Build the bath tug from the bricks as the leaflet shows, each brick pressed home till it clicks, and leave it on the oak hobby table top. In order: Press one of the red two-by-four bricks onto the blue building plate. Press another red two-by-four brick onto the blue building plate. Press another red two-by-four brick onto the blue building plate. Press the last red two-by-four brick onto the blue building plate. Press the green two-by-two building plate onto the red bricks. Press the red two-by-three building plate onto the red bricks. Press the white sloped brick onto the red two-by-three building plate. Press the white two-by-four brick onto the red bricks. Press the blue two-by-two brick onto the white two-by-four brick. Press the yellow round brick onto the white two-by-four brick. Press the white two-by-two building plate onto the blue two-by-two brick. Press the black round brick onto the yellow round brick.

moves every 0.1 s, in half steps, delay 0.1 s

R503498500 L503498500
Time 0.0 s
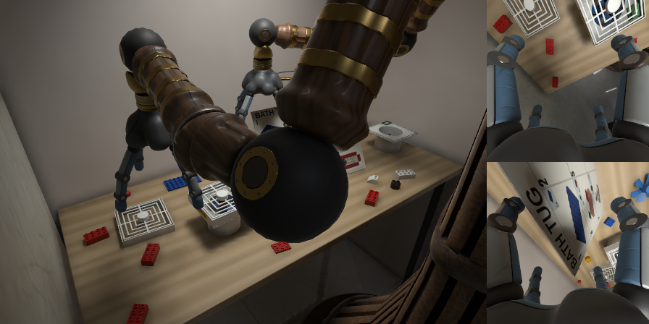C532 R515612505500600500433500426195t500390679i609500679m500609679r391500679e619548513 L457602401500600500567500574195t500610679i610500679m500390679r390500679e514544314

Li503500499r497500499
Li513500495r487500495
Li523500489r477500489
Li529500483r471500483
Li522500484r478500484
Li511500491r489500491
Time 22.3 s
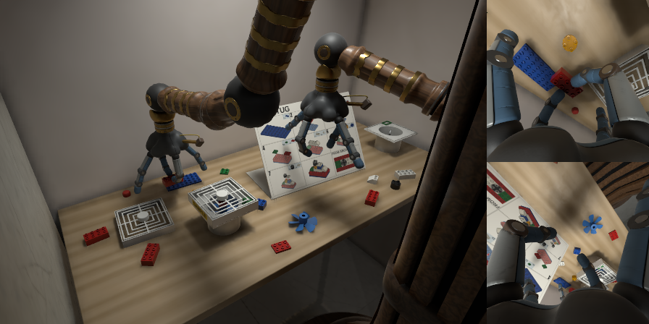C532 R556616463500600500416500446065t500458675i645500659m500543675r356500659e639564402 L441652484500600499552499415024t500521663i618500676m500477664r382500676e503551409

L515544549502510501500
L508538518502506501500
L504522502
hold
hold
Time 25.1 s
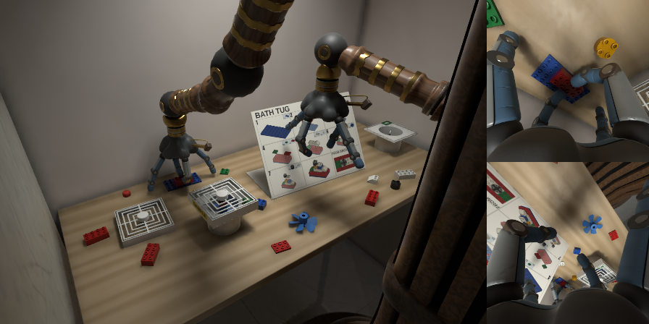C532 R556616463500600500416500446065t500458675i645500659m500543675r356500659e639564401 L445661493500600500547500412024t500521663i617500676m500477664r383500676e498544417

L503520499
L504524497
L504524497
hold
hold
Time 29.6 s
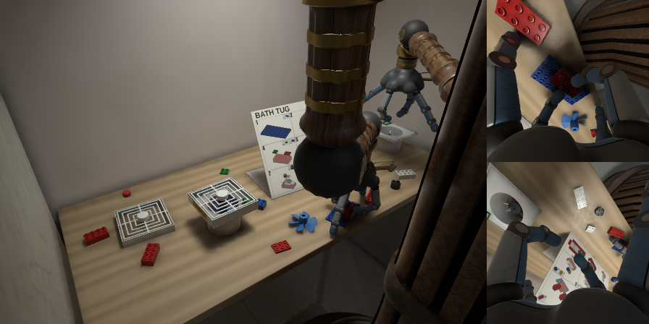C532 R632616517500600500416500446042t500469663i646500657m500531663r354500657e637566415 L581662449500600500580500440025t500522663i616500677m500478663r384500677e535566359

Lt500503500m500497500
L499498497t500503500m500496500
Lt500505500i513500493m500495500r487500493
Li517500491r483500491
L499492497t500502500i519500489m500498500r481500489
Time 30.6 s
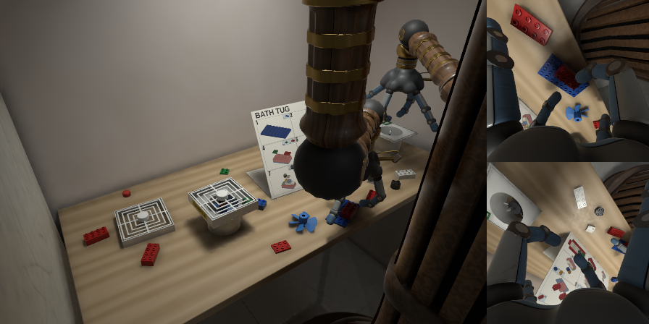C532 R632616516500600500416500446042t500469663i646500657m500531663r354500657e637566415 L584651451500600501569500428055t500537669i638500664m500462670r362500664e535566359

L551482536500584500500i505500496r495500496
L553494540500590500500i505500496r495500496
L555498541500592500500t500502501i505500495r495500495
L554498538500592500500t500500499
L551496536500586500500t500501500i504500496r496500496
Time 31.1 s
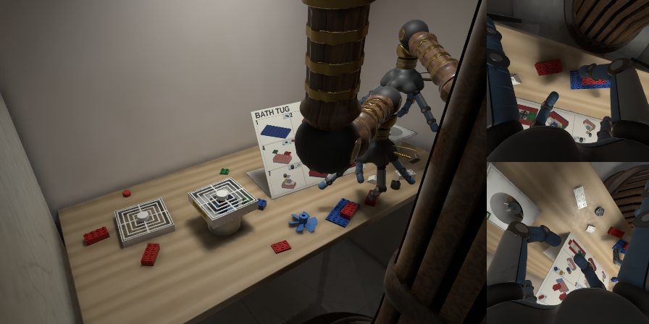C532 R632616517500600500416500446042t500469663i646500657m500531663r354500657e637566415 L599649462499600500490500400065t500542675i642500661m500457675r358500661e538564379

L546498534501578498500
L533500522501558498500i505500496
L518502509501530498500i505500496
L506508501501510498500i503500497
L500514500r495500496
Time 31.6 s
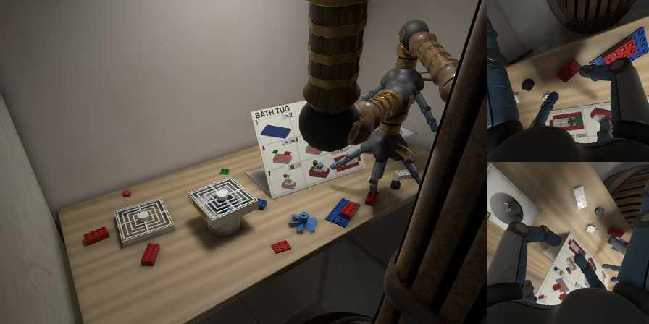C532 R632616517500600500416500446042t500469663i646500657m500531663r354500657e637566414 L607650468500600500448500415066t500543675i645500658m500457675r357500660e541562389

L499512497500500500500
Li503500497r497500497
Li504500496
Lr501500500
hold
hold
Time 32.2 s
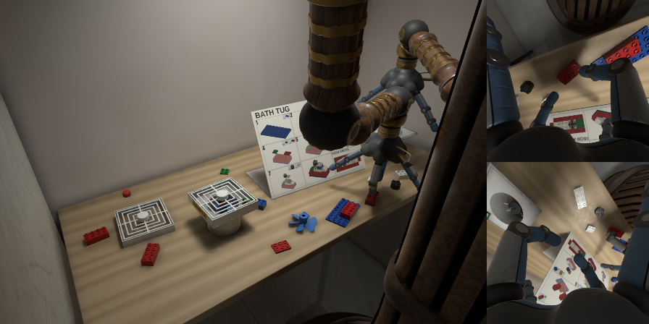C532 R632616517500600500416500446042t500469663i646500657m500531663r354500657e637566414 L607652468500600500448500415066t500543675i643500660m500457675r355500658e541562389

Lr499500500
Lr500500501
R496498495 L496500498r500500501
hold
hold
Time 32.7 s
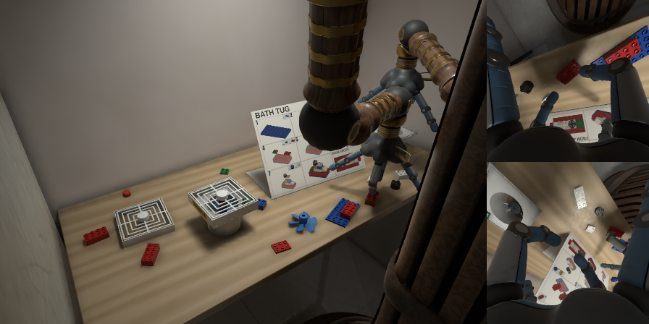C532 R631616516500600500416500446042t500469663i646500657m500531663r354500657e637566414 L606652468500600500448500415066t500543675i643500660m500457675r354500658e541562389

hold
L499502497r498500498
L497508496
L496524495500498500500
L494538494
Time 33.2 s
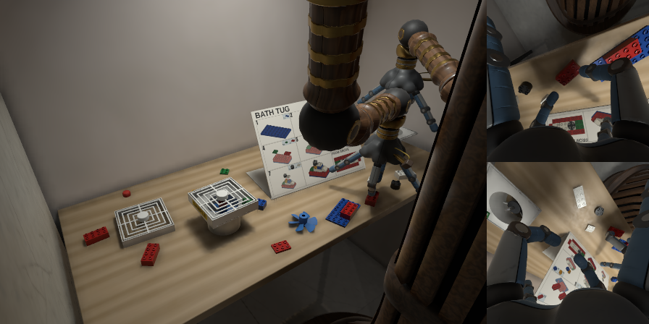C532 R631616516500600500416500446042t500469663i646500657m500531663r354500657e637566414 L606655467500600500448500414066t500543675i643500660m500457675r356500659e541562389

L496544495
L497540496t500497496i503500497m500503496r498500498
L497528496t500493492m500509489
L499514497t500490491m500506495
Lt500490496i502500498m500510498r499500499
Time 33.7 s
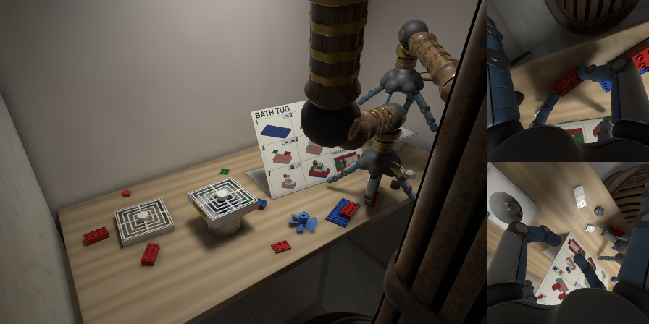C532 R631616516500600500416500446042t500469663i646500657m500531663r354500657e637566414 L605664467500600500449500414059t500539669i642500661m500460669r357500660e542561391

Lt500485496i499500501m500524492r502500502
Lt500477491i496500504m500537481r506500504
L499502497t500476488i493500505m500537479r508500506
R499498497 Lt500475484i492500506m500537476r507500505
Lt500475483i492500506m500536476r503500502
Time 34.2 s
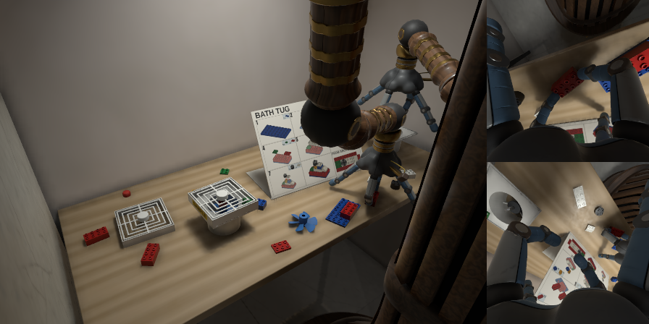C532 R631616516500600500416500446042t500469663i646500657m500531663r354500657e637566414 L605664467500600500449500414056t500538671i635500667m500462670r370500670e542561391

Li492500505r501500500
L499494497i495500503
L496482495
L484460491i496500502m500536477r496500497
L468446483501502498500
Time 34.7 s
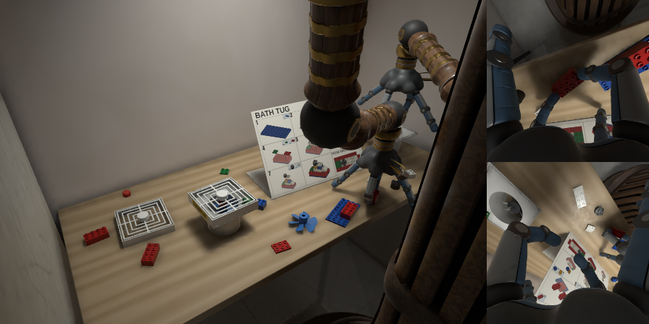C532 R631616516500600500416500446042t500469663i646500657m500531663r354500657e637566414 L604660467500600500449500414056t500538670i626500672m500462670r377500674e541562388

L440454472500506500500i495500503
L414470461500510500500t500479488i495500502m500536476
L399486455500510500500t500481489m500537474
L399498455501510503500
L418502463501508503500t500481490i496500502
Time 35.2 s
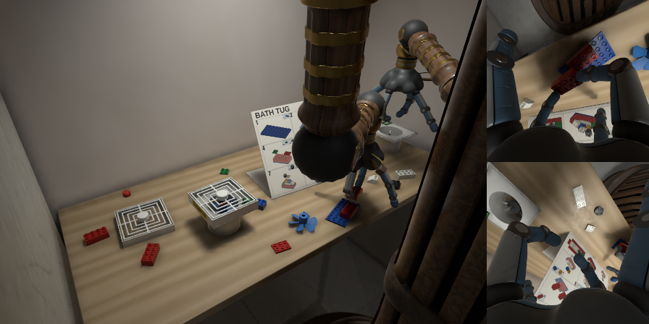C532 R631616516500600500416500446042t500469663i646500657m500531663r354500657e637566414 L582653457501600501442501419053t500534667i619500675m500462671r377500675e535566364

L442502473499506502500
L469506486
L489512494
L497516496m501538473
L499514497
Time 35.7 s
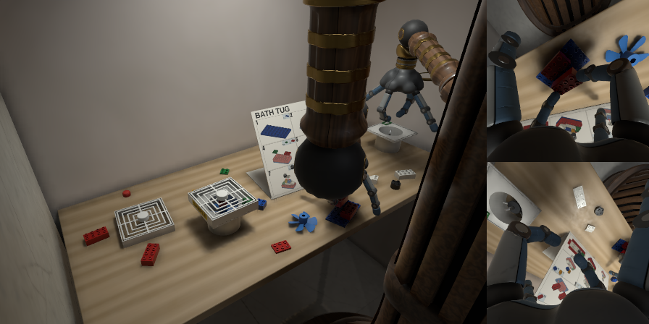C532 R631616516500600500416500446042t500469663i646500657m500531663r354500657e637566414 L574655454501600500440501420053t500534668i616500677m500462671r377500675e535566359

L499508497
hold
hold
L501498498
hold
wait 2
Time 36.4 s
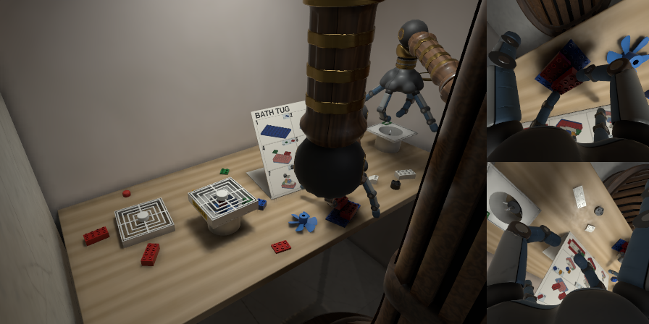C532 R631616516500600500416500446042t500469663i646500657m500531663r354500657e637566414 L574656454501600500440500420053t500534669i616500677m500462671r377500675e535566359

L499490497
L499480497
L498480499500498500500t500481490m500538472
L495486502500492500500
L486494509500474500500
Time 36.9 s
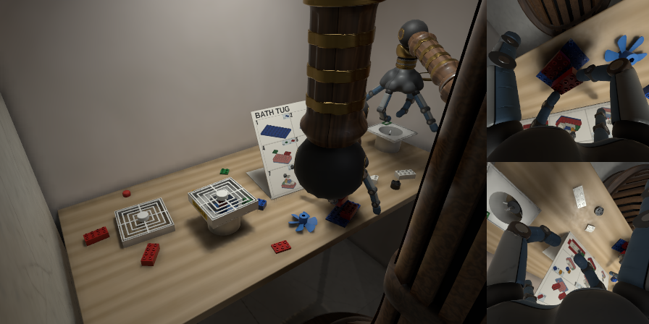C532 R631616516500600500416500446042t500469663i646500657m500531663r354500657e637566414 L573653454501600500442501419053t500535669i616500677m500462671r377500675e535566358

L480498516500454500500
L472498523500436500500
L465498527500424500500
L463500530500420500500
L464502529502422501500
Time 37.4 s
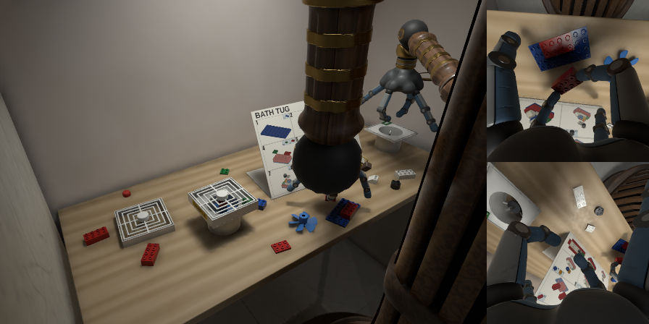C532 R631616516500600500416500446042t500469663i646500657m500531663r354500657e637566414 L566653461500600500500500400053t500535670i616500677m500462671r377500675e534566363

L470514522502434501500
L478528515500452500500
L487540507500474500500
L495542502
L498530499502498501500
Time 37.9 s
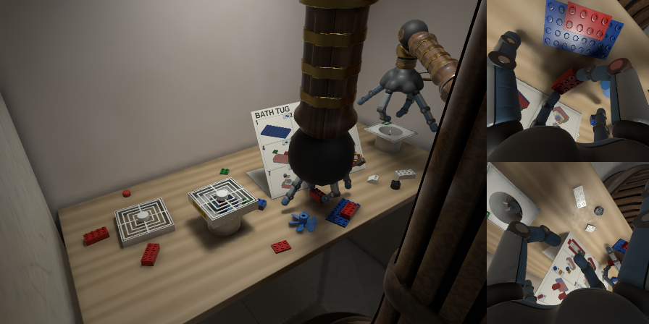C532 R631616516500600500416500446042t500469663i646500657m500531663r354500657e637566414 L560662466500600500538500407054t500536670i616500677m500463670r377500675e533566368

L501516498t500485492m501530481r495500497
Lt500493497m500510496r498500499
L500510496t500498499m500498503r499500500
Lt500498500m500497505r501500500
Lt500497500m500495506
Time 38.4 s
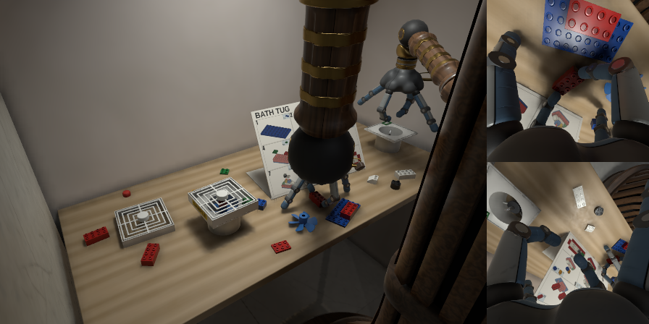C532 R631616516500600500416500446042t500469663i646500657m500531663r354500657e637566414 L560663466499600502538502408057t500541672i616500677m500464669r377500675e533566368

Lt500498502m500495507r503500502
R499498497 Lt500500504i506500497m500498504r499500500
Lr498500499
Lt500501502m500500501r495500497
Lt500501500i526500483m500502499r478500483
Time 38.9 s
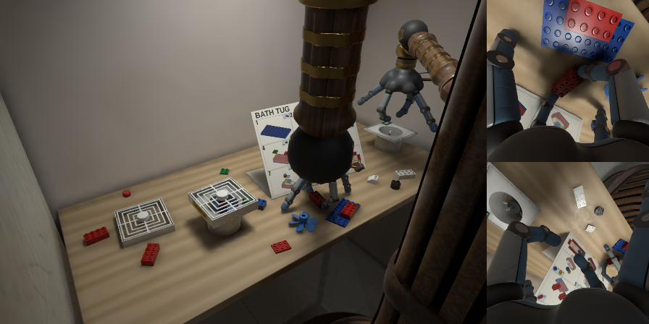C532 R631616516500600500416500446042t500469663i646500657m500531663r354500657e637566414 L560664466499600501538501408063t500541676i622500674m500458677r375500673e533566368

Lt500495498i520500487m500510496r481500486
L499498497t500489495i506500496m500518492r490500492
L499496497t500487494i492500505m500519492r501500500
Lt500489494m500516493r504500503
L501494498t500491495i492500505m500514494r503500502
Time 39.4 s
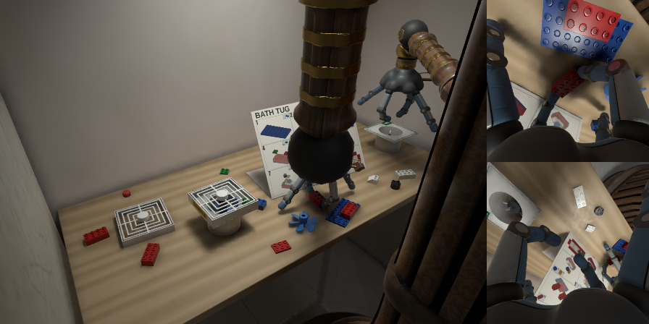C532 R631616516500600500416500446042t500469663i646500657m500531663r354500657e637566414 L560663466499600501538501407058t500539675i632500668m500462675r369500669e533566368

L501486498t500492497i492500505m500512495r501500501
L498476499t500494498i492500505m500510496
L497456501t500495498i491500505m500508497r499500499
L498440504t500495498i492500504m500507497
L498448504i494500503m500506498
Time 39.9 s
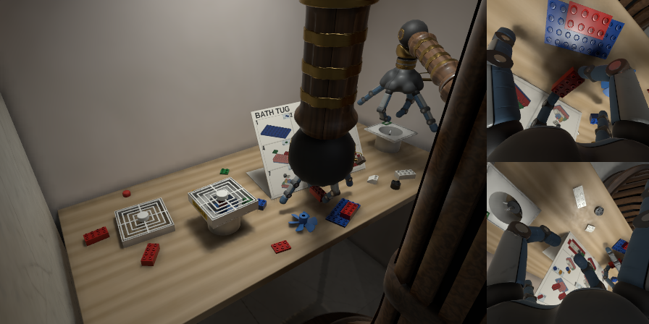C532 R631616516500600500416500446042t500469663i646500657m500531663r354500657e637566414 L560654466500600501538501407059t500540675i620500675m500461675r371500671e534566366

L499470502i496500502r504500502
L500492500t500495498r505500503
L501506498r505500503
L499508497r505500502
Lr503500501
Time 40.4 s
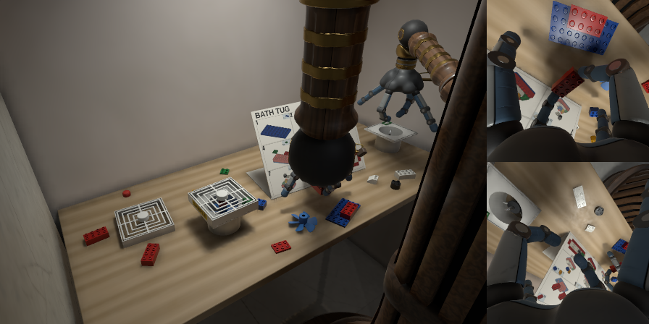C532 R631616516500600500416500446042t500469663i646500657m500531663r354500657e637566414 L560652467499600501538501407059t500540675i616500677m500461675r377500674e534566367

Lr503500501
Lr505500502
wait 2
Lt500488495i504500498m500516493r497500499
Lt500478489i505500497m500529484r496500498
Lt500474485i503500498m500536478r498500499
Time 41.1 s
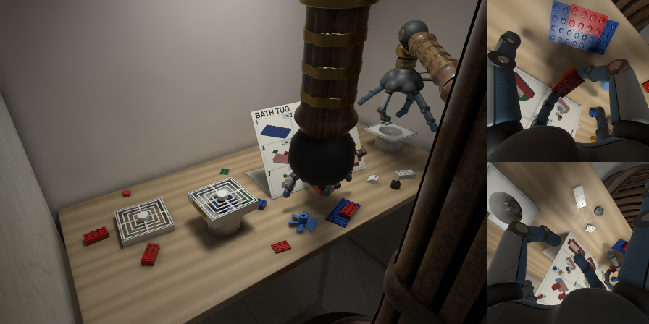C532 R631616516500600500416500446042t500469663i646500657m500531663r354500657e637566414 L560652467499600501538501407058t500539675i618500676m500462675r381500676e534566367

Li499500500r502500501
Li497500502r503500501
Lt500475486r503500502
Li498500501m500536478r502500501
hold
hold
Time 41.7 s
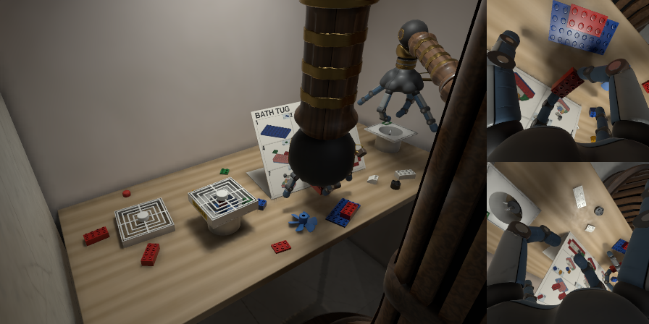C532 R631616516500600500416500446042t500469663i646500657m500531663r354500657e637566414 L560652467499600501538501407056t500538674i616500677m500462674r384500677e534566367

L501488498
L501480498500502500500
L502482496498506499500
L505488491498512499500
L516492483500534500500
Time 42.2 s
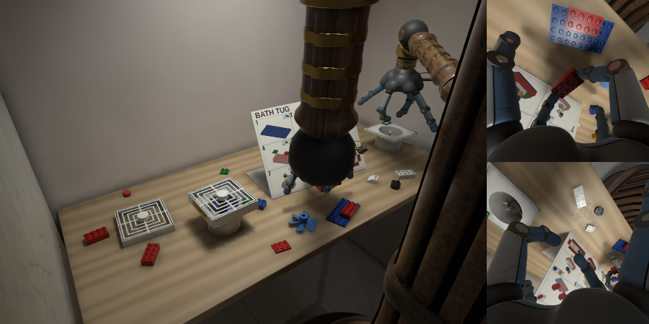C532 R631616516500600500416500446042t500469663i646500657m500531663r354500657e637566414 L561648466500600500530500405056t500538674i616500677m500462674r384500677e534566366

L528496474501558498500
L537500465501576498500
L541502461500584500500
L540502463500584500500
L537508465500576500500
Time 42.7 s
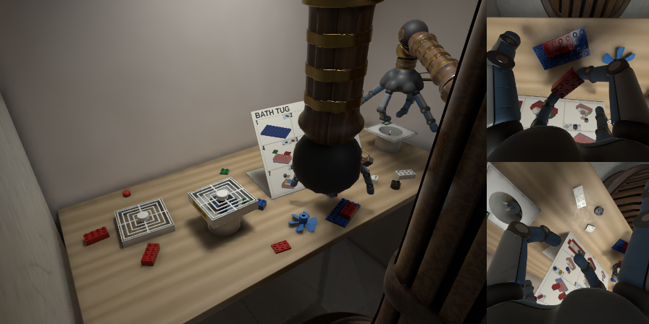C532 R631616516500600500416500446042t500469663i646500657m500531663r354500657e637566414 L571648458500600500464500407056t500538674i616500677m500462674r384500677e535566360

L526524473500554500500
L513536484500532500500
L506530494500514500500
L502518496
L501508498
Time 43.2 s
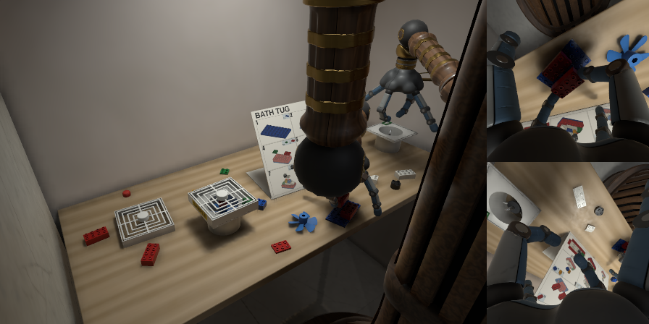C532 R631616516500600500416500446042t500469663i646500657m500531663r354500657e637566414 L575655454500600500439500421056t500538674i616500677m500462674r384500677e535566360

hold
hold
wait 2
L499500497501502498500
hold
L499498497500500500500
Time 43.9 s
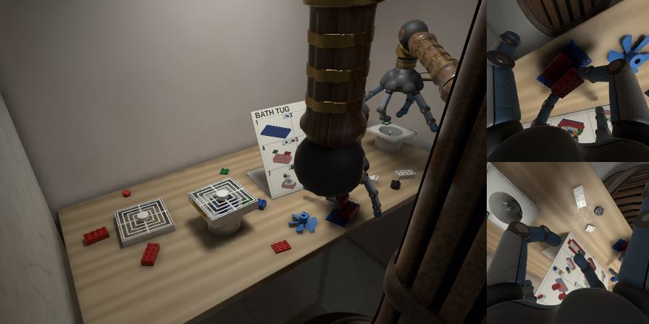C532 R631616516500600500416500446042t500469663i646500657m500531663r354500657e637566414 L575656454501600500439500421056t500538674i616500677m500462674r384500677e535566359

hold
hold
L498506499
L498512499500498500500
L498514499
L499516497
